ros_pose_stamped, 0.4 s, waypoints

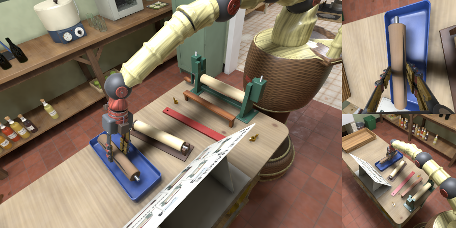R 914 312 70, 32 19 -93, -80 -47 -37, 44. Base. Camera 731 748 659, -7 -70 -71, -97 22 -12
pose: {position: {x: 0.9143, y: 0.3117, z: 0.0701}, orientation: {x: -0.852, y: 0.488, z: -0.092, w: 0.166}}
gripper: {position: 0.0435}
base: {forward: 0.0000, left: 0.0000, turn_left: 0.000}

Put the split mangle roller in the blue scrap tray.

pose: {position: {x: 0.9152, y: 0.3120, z: 0.0369}, orientation: {x: -0.852, y: 0.488, z: -0.093, w: 0.167}}
gripper: {position: 0.0342}
base: {forward: 0.0001, left: 0.0000, turn_left: 0.000}
